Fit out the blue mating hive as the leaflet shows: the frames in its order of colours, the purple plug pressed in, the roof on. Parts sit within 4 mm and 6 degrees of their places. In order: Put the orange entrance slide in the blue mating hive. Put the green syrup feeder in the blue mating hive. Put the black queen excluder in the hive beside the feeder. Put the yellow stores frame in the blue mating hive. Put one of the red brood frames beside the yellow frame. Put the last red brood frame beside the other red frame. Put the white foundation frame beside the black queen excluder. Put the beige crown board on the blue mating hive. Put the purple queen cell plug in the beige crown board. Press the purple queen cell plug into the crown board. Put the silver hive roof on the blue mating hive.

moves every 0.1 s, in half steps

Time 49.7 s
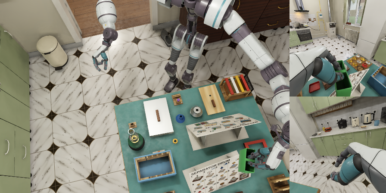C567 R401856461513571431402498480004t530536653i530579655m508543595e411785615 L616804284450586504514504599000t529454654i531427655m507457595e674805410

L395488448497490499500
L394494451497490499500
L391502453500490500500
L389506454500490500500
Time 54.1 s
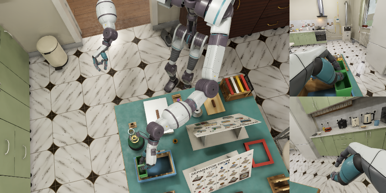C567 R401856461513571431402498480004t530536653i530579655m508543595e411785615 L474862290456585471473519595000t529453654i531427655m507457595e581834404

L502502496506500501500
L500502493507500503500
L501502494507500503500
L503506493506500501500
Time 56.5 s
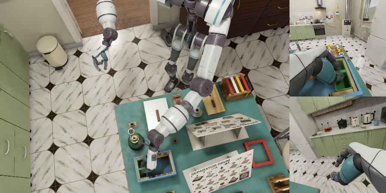C567 R401856461513571431402498480004t530536653i530579655m508543595e411785615 L474888287455586477474511596000t529453654i531427655m507457595e573836407

L500512500
hold
L500500500
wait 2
Lt504511500i500494500
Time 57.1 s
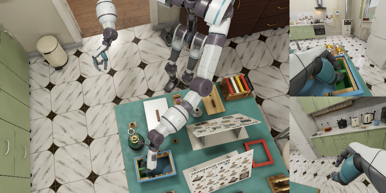C567 R401856461513571431402498480004t530536653i530579655m508543595e411785615 L474889287455586477473512596000t529453654i531427655m507457595e573836408

Lt508512499i500492500
Lt511511498i500491500
L500500500t503511499i500493500
Lt495503501i500499500
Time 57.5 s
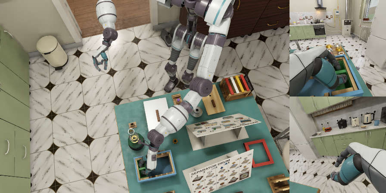C567 R401856461513571431402498480004t530536653i530579655m508543595e411785615 L474889287455586477473512596008t539466652i531418655m507457595e573836408

Lt492499502
Li499502500
Lt497497500
hold
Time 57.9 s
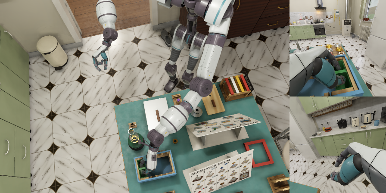C567 R401856461513571431402498480004t530536653i530579655m508543595e411785615 L474889287455586477473512596006t531465654i530419655m507457595e573836408

hold
R506498491500498500500 L500488500t499500500
R515494480500496500500 L500472500
R527490465500494500500 L503450501
R537488451500492500500 L512440507e534494486
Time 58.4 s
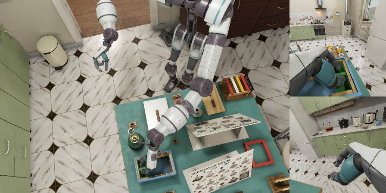C567 R403855457515571431403498477004t530536653i530579655m508543595e410786612 L474884288455586477473512596005t529464654i530419655m507457595e574836407

R547484434500488500500 L534438525501500502500e573514489
R558480422500484500500 L558444546501502504500e606534496
R564480416500482500500e478526425 L578452561502504506500e627546506
R564476413500482500500e479522420 L584450566502504506500e629538509
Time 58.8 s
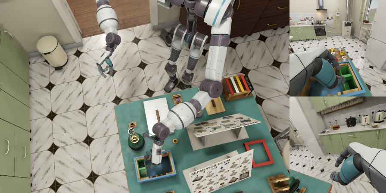C567 R414852443522571433405498467004t530536653i530579655m508543595e406792600 L484873296453585477474511596006t529464654i530419655m507457595e593841406

R563476411500480500500e482520416 L584450571503504508500e625530514
R563478411500480500500e485522414 L584454571503504508500e622522519
R563478411500480500500e488520411 L583456569501504509500e620514520
R563478411500480500500e490516410 L583454569501504509500
